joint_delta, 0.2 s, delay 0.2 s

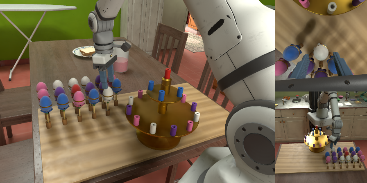R joints 16 43 92 -5 50 143, 606 -170 172, -9 -5 -99, -43 91 0, 52. Torso joints 542. Base. Camera 77 297 535, 55 -68 -49, -75 -66 7

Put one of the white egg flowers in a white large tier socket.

R501509498501490500500 B500500500
